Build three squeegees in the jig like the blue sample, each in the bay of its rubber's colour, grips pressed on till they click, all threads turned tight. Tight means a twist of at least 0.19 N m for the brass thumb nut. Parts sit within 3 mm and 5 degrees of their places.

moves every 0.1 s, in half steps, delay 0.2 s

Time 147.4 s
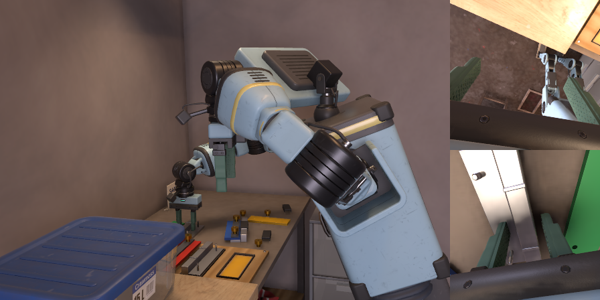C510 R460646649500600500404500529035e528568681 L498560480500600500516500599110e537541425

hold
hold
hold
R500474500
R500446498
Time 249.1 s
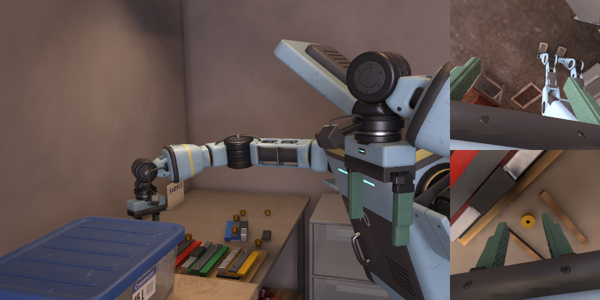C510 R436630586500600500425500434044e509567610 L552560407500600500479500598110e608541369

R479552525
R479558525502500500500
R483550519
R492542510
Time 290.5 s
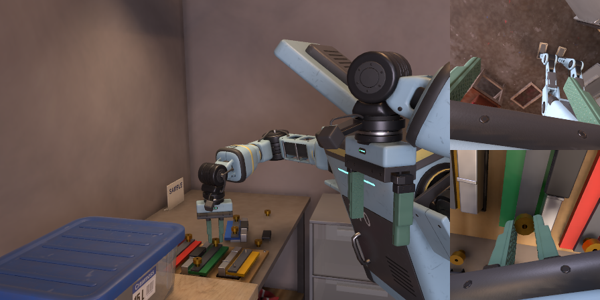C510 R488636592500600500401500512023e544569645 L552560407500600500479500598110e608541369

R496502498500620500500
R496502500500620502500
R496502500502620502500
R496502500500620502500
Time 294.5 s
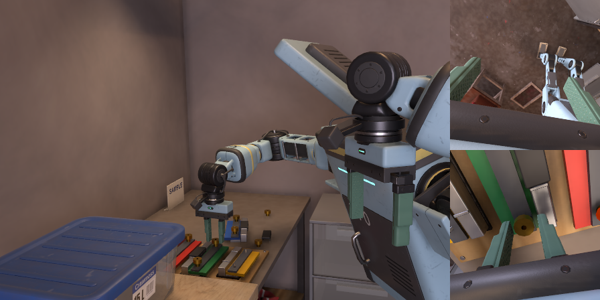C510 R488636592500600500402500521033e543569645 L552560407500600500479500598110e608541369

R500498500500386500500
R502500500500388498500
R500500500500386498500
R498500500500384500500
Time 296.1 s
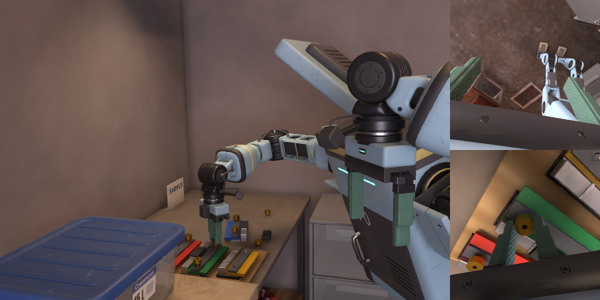C510 R488636591500600500550500413023e543568645 L552560407500600500479500598110e608541369

R500500500500610500500e496496498
R500500500500614500500
R500500500500612500500
R500500500500614500500
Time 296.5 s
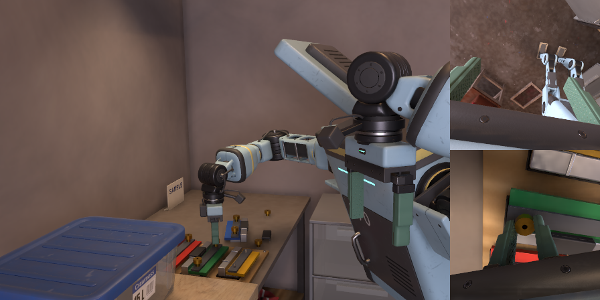C510 R488636592500600500487500401023e543568645 L552560407500600500479500598110e608542369

R500500500500614500500
R500500500500614500500
R498500498500614500500e496496498
R498500498500614500500
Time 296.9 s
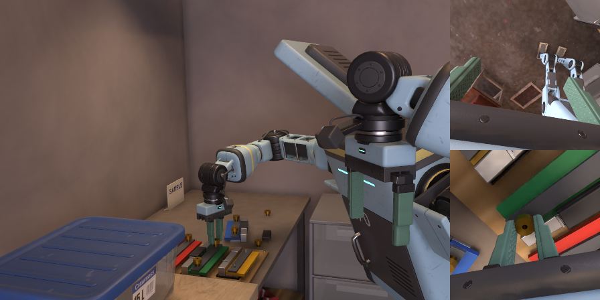C510 R488636592500600500417500444023e544569645 L552560407500600500479500598110e608541369

R498500498500616500500
R498500500500614500500
R498500500500614500500
R498500500500616500500
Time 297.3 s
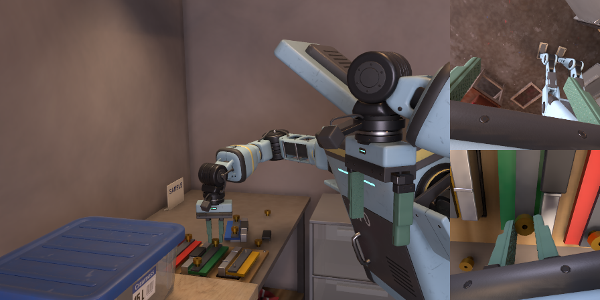C510 R488636592500600500403500525023e543569645 L552560407500600500479500598110e608541369

R498500500500614500500e500496500
R496502500500614500500
R496502500500614500500
R496502500502616502500
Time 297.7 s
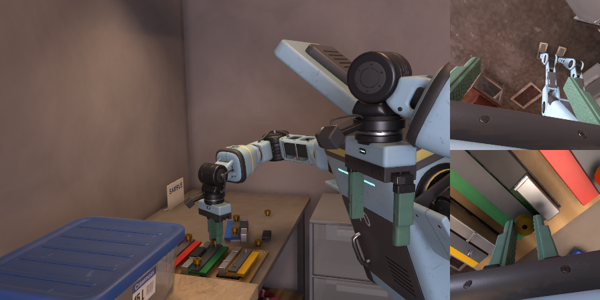C510 R488636591500600500454500589023e543569645 L552560407500600500479500598110e608541369

R496502502502616502500
R496500502500614500500
R496500502500614500500e496494498
R496502502502616502500
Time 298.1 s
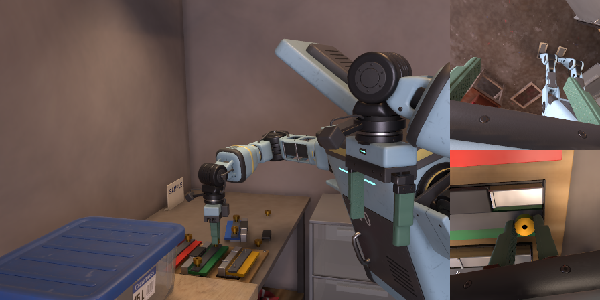C510 R488636591500600500526500596023e543569645 L552560407500600500479500598110e608541369

R498502502502614502500
R498500504500614500500
R498500504500614500500
R498500504502606500500
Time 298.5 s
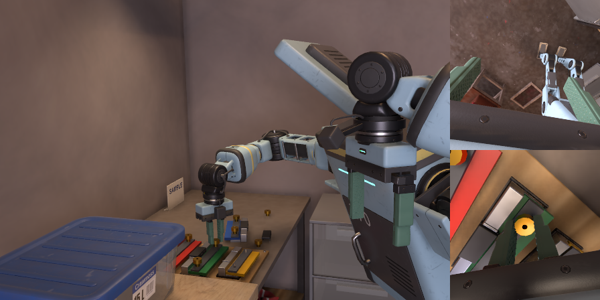C510 R488636591500600500594500534023e543569645 L552560407500600500479500598110e608541369

R498500502502566500500
R498500502500526500500
hold
hold
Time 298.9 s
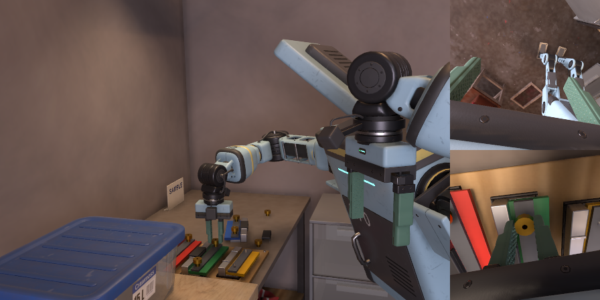C510 R488636591500600500597500474023e543570645 L552560407500600500479500598110e608541369

R498500502500500500510
hold
hold
hold
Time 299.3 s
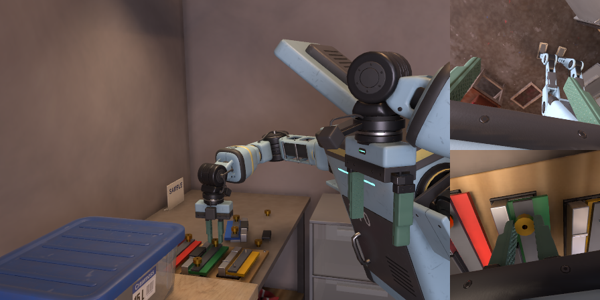C510 R488636591500600500596499473031e543570645 L552560407500600500479500598110e608541369

R500500500500490500500
R500500500500452500500
R500498500500410500500e502494502
R500498500500390500500
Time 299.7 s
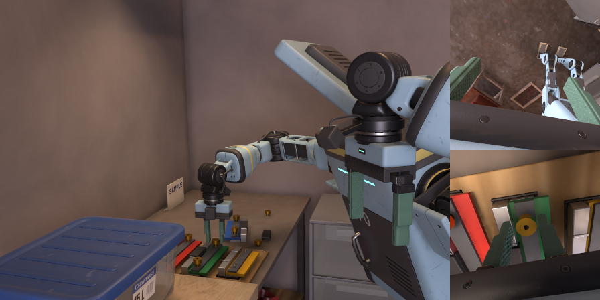C510 R487636592501600500598499480033e543570645 L552560407500600500479500598110e608541369

R500500500500386500500
R502502500500386500500
R500500500500386500500
R500500500500386500500e502494502
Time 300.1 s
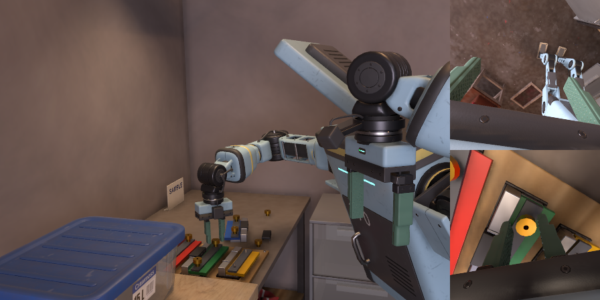C510 R487636592501600500583499556033e543569645 L552560407500600500479500598110e608541369

R500500500500386500500
R500500500500384500500
R500500500500384500500
R500500500500384500500
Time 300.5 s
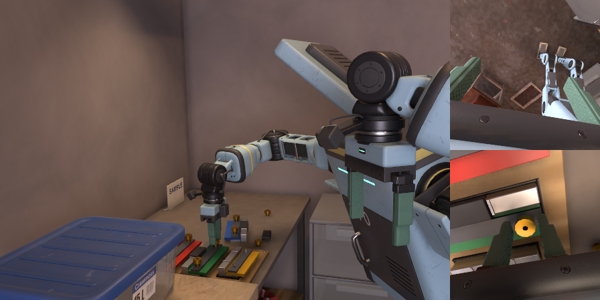C510 R488636592500600501514499599033e543569645 L552560407500600500479500598110e608541369

R500500500500386500500
R500500500500386500500e502494502
R500500500500386500500
R500500500500388500500
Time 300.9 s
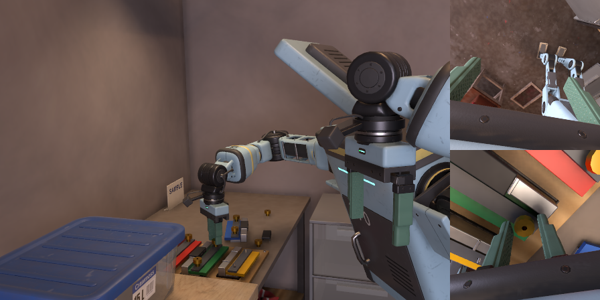C510 R488636592500600501434499575033e543569645 L552560407500600500479500598110e608541369

R500500500500386498500
R500500500500386498500
R500500500500384500500
R500500500500384500500e502494502
